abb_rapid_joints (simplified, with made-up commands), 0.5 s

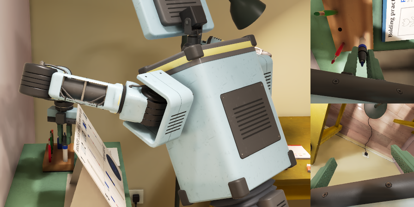R joints 113 74 -78 104 91 -99 30, 461 -441 175, -1 0 -100, 0 100 0, 110. L joints 136 47 -118 109 -82 73 -1, 485 241 111, 1 0 -100, -86 -51 -1, 18. Torso joints 405. Base. Camera -867 1301 762, 63 -72 -29, -75 -66 3
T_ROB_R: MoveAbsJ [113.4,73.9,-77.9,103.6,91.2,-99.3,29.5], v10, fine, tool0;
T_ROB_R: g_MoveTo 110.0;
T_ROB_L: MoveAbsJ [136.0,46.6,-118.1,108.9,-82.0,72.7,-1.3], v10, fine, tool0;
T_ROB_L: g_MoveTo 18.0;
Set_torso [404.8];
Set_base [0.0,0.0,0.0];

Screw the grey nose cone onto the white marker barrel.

T_ROB_R: MoveAbsJ [113.4,73.9,-77.8,103.6,91.2,-99.3,29.6], v10, fine, tool0;
T_ROB_L: MoveAbsJ [135.9,46.6,-117.9,108.8,-81.8,72.9,-2.5], v10, fine, tool0;
T_ROB_L: g_MoveTo 28.0;
Set_base [-0.1,0.0,0.0];
